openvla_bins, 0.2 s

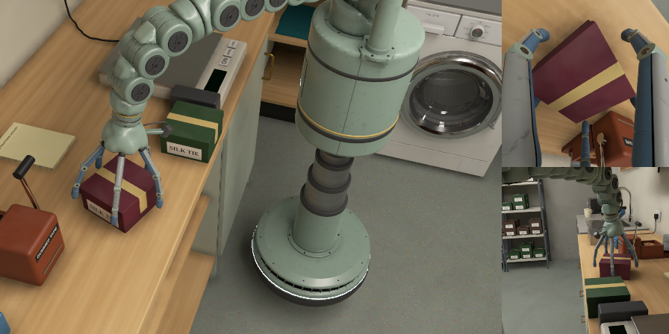R -296 51 1251, -22 75 62, -52 45 -73, 178, tips 0 -96 192, 91 -30 193, 56 77 193, -56 77 193, -91 -30 193. Camera 1014, 7 -69 -72

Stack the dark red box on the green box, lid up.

127 135 135 128 128 128 247 128 127 128 129 128 128 129 129 128 127 129 128 127 128 128
